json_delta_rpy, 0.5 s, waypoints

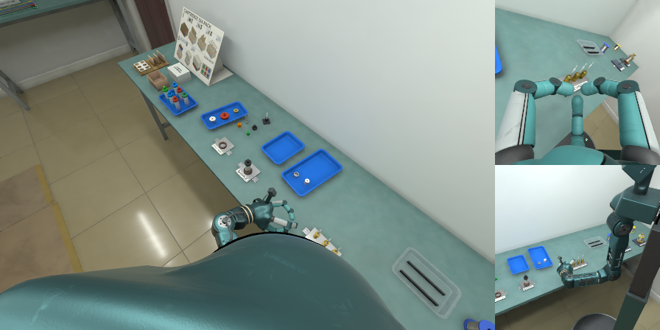R 359 -46 122, 16 -94 -30, -98 -17 0, 13, tips 0 -15 136, 13 7 137, -13 7 136. Base. Camera 96 24 817, 51 19 -84, 34 -94 0

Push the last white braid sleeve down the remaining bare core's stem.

{"done": true}
